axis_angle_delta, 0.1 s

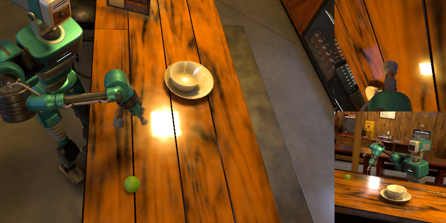R 529 -21 1175, 53 18 -83, -63 -57 -53, 40. Camera 838 -439 2007, -28 50 -82, 77 63 12

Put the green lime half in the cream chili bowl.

position: 1.7 -5.0 -0.8; rotation: -0.10 0.34 -0.93 5.6
